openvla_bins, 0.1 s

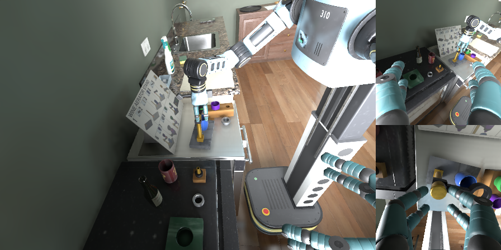R 61 -43 767, 15 72 67, -1 -68 73, 33, tips 19 -24 131, 19 25 131, -19 24 131, -19 -24 131. L 187 110 253, -57 -13 81, 67 -64 37, 112, tips 19 66 131, 19 -66 131, -19 -66 131, -19 66 131. Base. Camera 677, -15 -72 -67

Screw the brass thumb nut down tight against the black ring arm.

126 126 130 121 96 98 75 128 128 128 128 128 128 128 128 128 128 128 128 128 128 128 128 128 128 255 128 128 128 128 128 128 128 128 128 128 128 128 128 128 128
